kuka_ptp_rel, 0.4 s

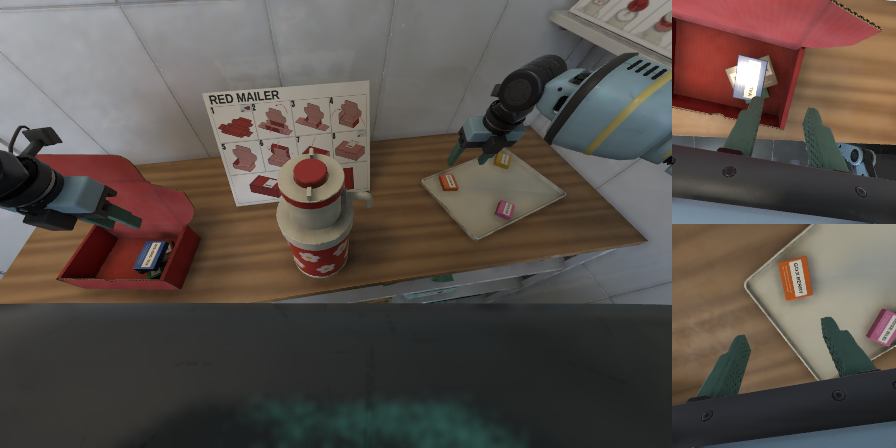R joints 110 47 -95 80 83 -75 32, 611 -340 154, 20 -1 -98, 2 -100 2, 70. L joints 118 88 -94 129 84 -83 41, 385 405 203, 21 0 -98, 1 -100 1, 40. Torso joints 453. Base. Head 0 57. Camera 155 0 554, 54 0 -84, 0 -100 0

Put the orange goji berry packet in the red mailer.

R: PTP_REL {A1 -5.83, A2 -4.56, A3 -0.51, A4 -12.71, A5 0.34, A6 6.63, A7 -7.99}
L: PTP_REL {A1 -0.05, A2 0.13, A3 -0.05, A4 0.09, A5 -0.05, A6 0.07, A7 -0.03}
